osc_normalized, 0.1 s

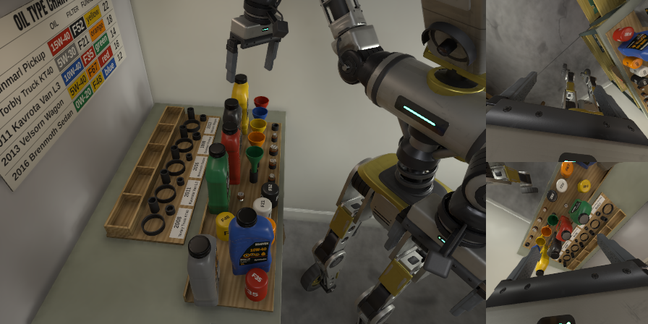R 326 -310 449, 10 -7 -99, 98 18 8, 110. L 333 216 354, 0 0 -100, 0 -100 0, 110. Base. Camera 690 278 812, -36 -62 -69, -86 50 0

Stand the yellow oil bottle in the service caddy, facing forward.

[-0.015, -0.060, -0.018, 0.012, -0.036, -0.205, -1.00, 0.000, 0.000, 0.000, 0.000, 0.000, 0.000, -1.00, 0.000, 0.000, 0.000]
